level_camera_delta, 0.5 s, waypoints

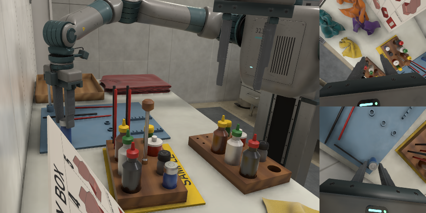R -267 346 782, 0 100 0, 77 0 -64, 44. L 157 120 510, -1 100 0, -98 -1 19, 57. Base. Camera 429, 2 34 94, 100 -7 0

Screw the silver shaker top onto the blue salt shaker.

R500495500500383500500 L499501499500500500500 B500499500
